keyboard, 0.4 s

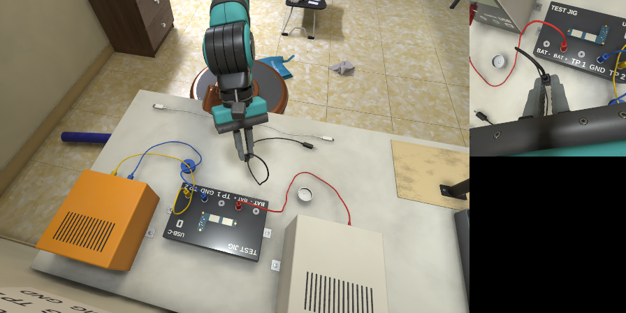R 23 458 269, 15 85 -50, -96 0 -29, 11. Camera 607, -1 87 49, 100 1 0

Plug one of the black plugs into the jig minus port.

> d14 f47 s43 k6 e4 l1 x11
